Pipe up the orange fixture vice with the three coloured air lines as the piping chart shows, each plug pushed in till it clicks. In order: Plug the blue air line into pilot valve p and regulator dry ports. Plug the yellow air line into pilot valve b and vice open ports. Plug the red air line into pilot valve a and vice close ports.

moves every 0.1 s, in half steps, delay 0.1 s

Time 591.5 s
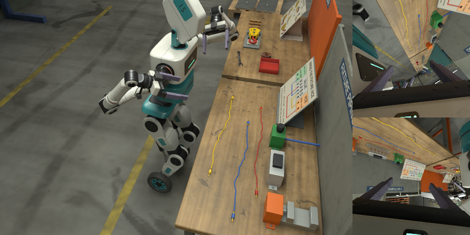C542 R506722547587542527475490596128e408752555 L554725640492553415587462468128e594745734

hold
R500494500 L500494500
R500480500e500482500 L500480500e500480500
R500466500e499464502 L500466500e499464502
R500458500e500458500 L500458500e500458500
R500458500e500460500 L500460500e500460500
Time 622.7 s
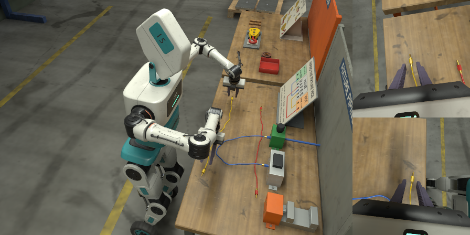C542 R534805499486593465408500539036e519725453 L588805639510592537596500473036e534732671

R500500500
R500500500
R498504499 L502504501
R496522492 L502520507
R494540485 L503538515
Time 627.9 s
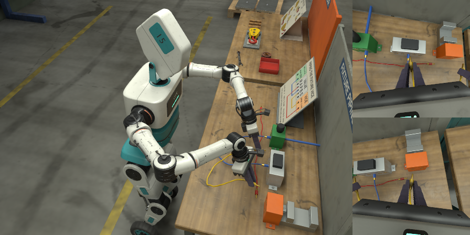C542 R581782447538592493453513413014e486720423 L597781494534591477488480403013e569728584

R519590489500478497500 L508592481497518498500
R509584495500482497500 L505586494497514498500
R506566499501488498500 L504570498497510500500
R503540500500494500500 L503542500497506500500
R500518503 L502518501
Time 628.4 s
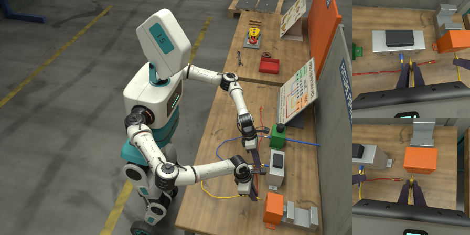C542 R586804444540592502471515405014e487731422 L599804489531590470473478406013e568740584

hold
hold
R500500497
hold
R500500500
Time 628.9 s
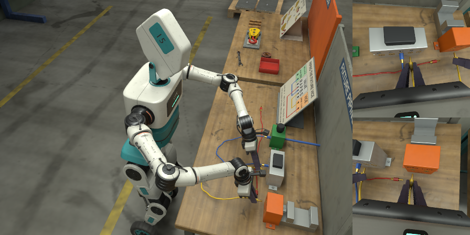C542 R586806444540592502472514405014e487732422 L599806489531590468472477407013e568741584

hold
R507498501 L506500495
R518498499 L516498490
R520498498 L519498489
R514500498 L515500494
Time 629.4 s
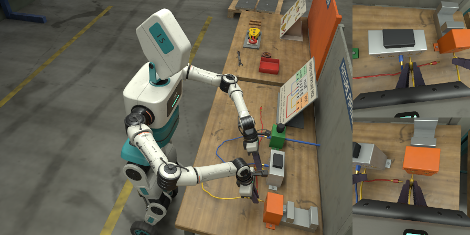C542 R588806444540592502472514405014e489732423 L602806487531590469472477407013e568741583

R510500497 L511500496
R510498497 L508500496
R508498499 L507500498
hold
R503498500
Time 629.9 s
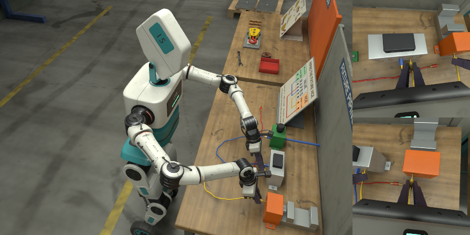C542 R591806443539592502472514405014e492732425 L604806487531590469473477407013e567741581

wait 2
R506498499 L507500498
R515498497 L515498494
R523500493 L523498493
R529500492 L530500491
R527500491 L527500491
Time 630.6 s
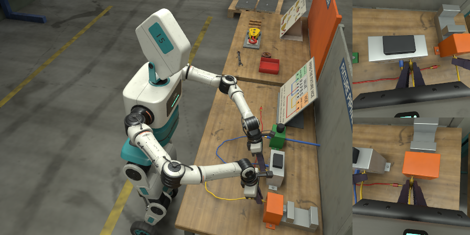C542 R593806443539592502472514405014e494733426 L606806486530590469473477407013e566741579

R533500490 L534500489498500496500
R533500490 L535500487
R526500492
R516498495 L521498493
R510498497 L511498496
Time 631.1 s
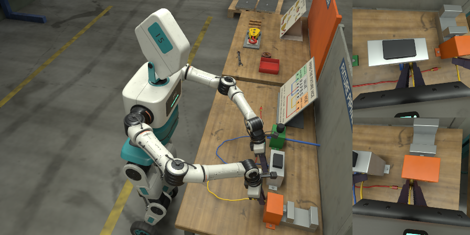C542 R595806442537593503472514405014e497733428 L608806485529591470473478406013e565741576

R502498501 L504498498
R496498502 L497498500
R493498502 L494498501
hold
hold
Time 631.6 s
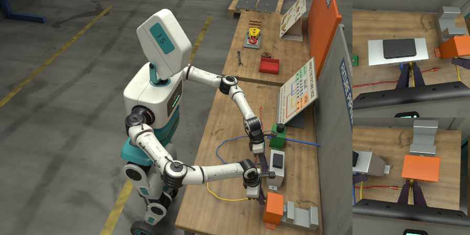C542 R595806442540592502472514405014e494733426 L608806485531590469472477407013e567741579

R499498502 L500498500
R502498501500500500510 L501498498500500500510
R503498500500500500508 L501498498500500500508
hold
hold
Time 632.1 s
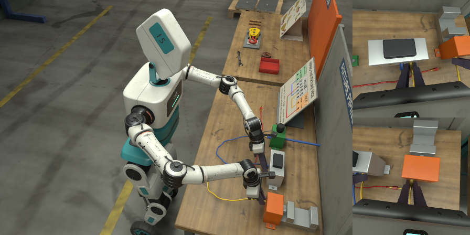C542 R595806442540592502472514405014e495733427 L608806485531590469472477407013e566741579

hold
hold
hold
hold
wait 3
L500500503
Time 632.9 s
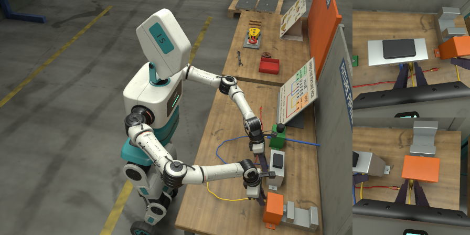C542 R595806442540592502472514405022e495733427 L608806485531590469472477407021e566741579

hold
hold
hold
R490478500 L491476508
R482456501500502500500 L483452522500498500515
R477444507500514500500 L483438548502490501500
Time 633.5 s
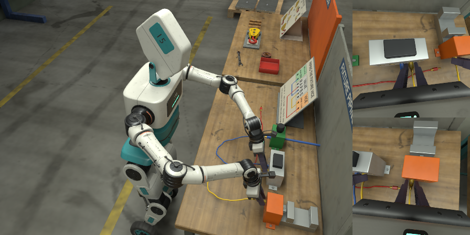C542 R594804442540592502472514405022e494732426 L607804486531590469472477407021e567740580

R478444516499524502515e492458497 L487442571503480502500
R484458518499530504500e506466505 L497460589505472504500
R491474518499532504500e514476511 L505482598505468504500
R497488520499534504500e525486517 L511494597506464505500
R498492522498534503500e530486521 L512496598506462505500
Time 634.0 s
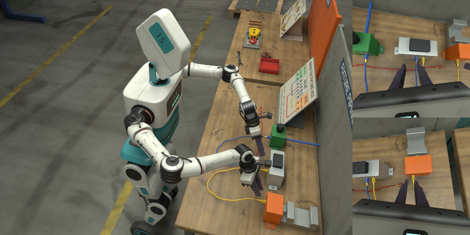C542 R589792445538592493452513413022e493724426 L605792506536591477491479403036e571733596

R498494522498532503500 L512496598508464503500
R498496522498532503500 L511500600508464503500
R501498521499532504500 L513498597505464504500
R502500520499534504500 L515500595505464504500
R504500521499534502500 L516500594506464505500
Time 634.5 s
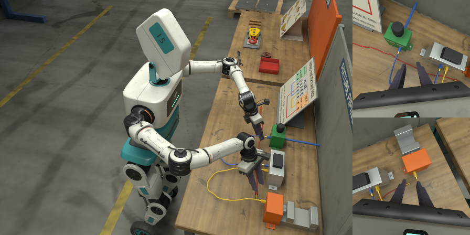C542 R589791451531593480427510433037e501721432 L608791533538592494526484405036e571731611

R504500521499532502500 L517502595506464505500
R504502521498532503500 L520504594508464503500
R504506521498532503500 L523506591506464502500
R507508521498532503500 L525506591505464504500
R507506521499532504500 L525508591506464505500
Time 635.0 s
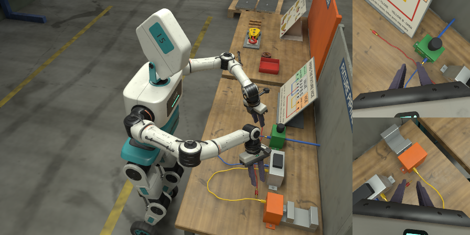C542 R590791457520593470409507459037e510721441 L613791558534594511557489418036e569730623

R508508522499532502500 L527508589506464502500
R510510520499532502500 L529510589506464502500
R509512517498532503500 L531510587506464502500
R511512519498532503500 L531512587506464502500
R511516519498534503500 L531514587505464504500
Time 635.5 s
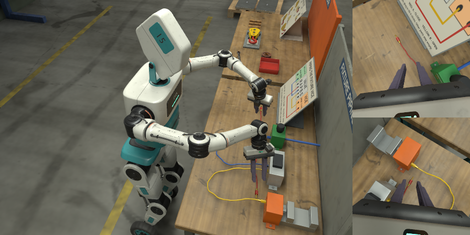C542 R592794462507593465401503489037e520723455 L621794583524594526582495442036e567731631

R509520517498534503500 L532516589505466504500
R510526516499532502500 L532524586506468502500
R507532511499528502500 L530532582506470502500
R503538502499520502500 L522540563504480501500
R501540496497512500500 L512542540503490500500
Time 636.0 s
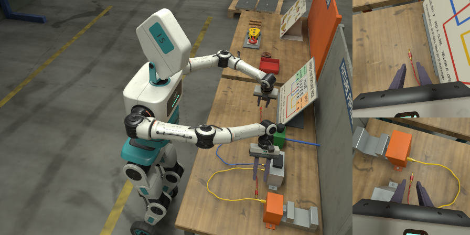C542 R595800467493593464402500520037e527730473 L629800607511593536596500471036e566733632

R501524493498506499500 L505526519501496498500
R501508496
hold
R500500500
R500502500 L502502501
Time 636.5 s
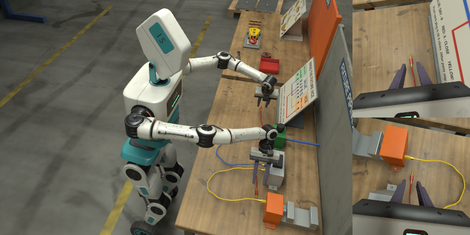C542 R595805466490593463403500526037e528734477 L631806612509592537597500476036e566736633

R498520493 L502520507
R495540484500498500500 L503540515500502500500
R495546481 L504544518
R495538484 L503538515
R496530489 L503530512
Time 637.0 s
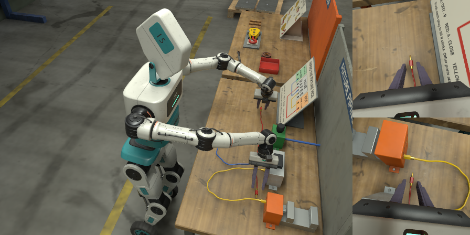C542 R594812463491593463403500525037e527737474 L632812615509592537597500475036e565738634

R497522490 L503524510
R499514494 L501512506
hold
hold
R500502500500500500464 L500504500500500500464
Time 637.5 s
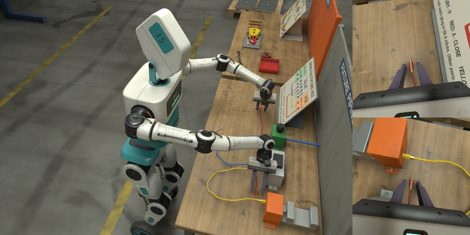C542 R593817461491593463403500525037e527739474 L632817617510592537597500475036e565740634

hold
hold
hold
hold
hold
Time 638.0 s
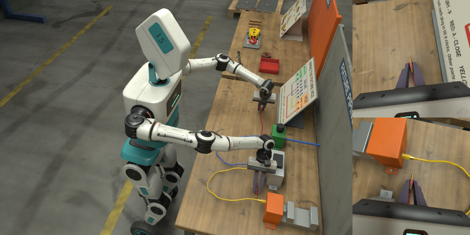C542 R593817461491593463403500525014e527739474 L632817617511592537597499475014e564740634

hold
hold
R493492499500494500500 L479492488500506500500
R480482500500488500500 L453478476498514499500
R467468500500482500500 L432460467498518499500
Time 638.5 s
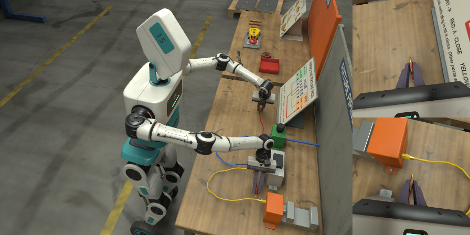C542 R592816461492592463402500521014e526738471 L629816615512592537596499472013e564740636

R460460502500480503500 L420452460497520500500
R459460501500480503500 L415450456496522502500
R459462501500478503500 L415450456498522503500
R458462502500478503500 L412450457499522502500
R458462502500478503500 L412452457497522500500
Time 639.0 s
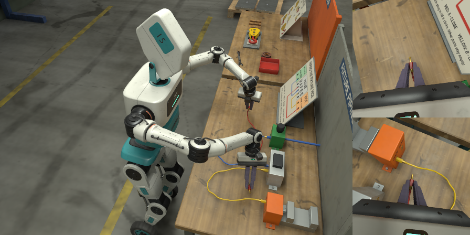C542 R581806461500592461400500501014e519729452 L607803604520593531588497453013e558735648

R462462500500480503500 L415450456497522500500
R463464499500480503500 L413450455499522502500
R466466499500478503500 L413450455499524502500
R470468497499478502500e484486482 L413450455497524500500e509474489
R471470495499478502500e471478472 L415450449497524500500e513456480
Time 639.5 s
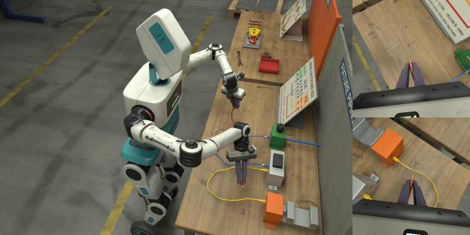C542 R571796461507592462402499481014e510721441 L583790592527593524575495434013e556732651

R473470492502476501500e465474470 L419452444499526502500e521440463
R476470489502474501500 L430458430497530500500e525434448
R478474486500472503500 L447464415497534500500e529438434
R483476479499468502500 L473476405497536500500
R490480474499466502500 L496488401496534499500
